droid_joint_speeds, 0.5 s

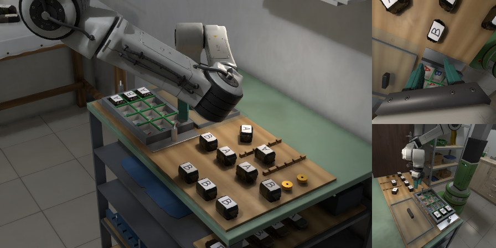R joints 31 57 -91 98 -123 93 116, 721 184 104, 0 0 -100, -78 -63 0, 49. Torso joints 494. Base. Camera 73 -993 871, 41 75 -52, 88 -47 1

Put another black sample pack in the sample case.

[0.19, -0.09, 0.07, -0.02, -0.08, 0.05, 0.49, 0.48, 0.000, 0.000, 0.000, 0.000]
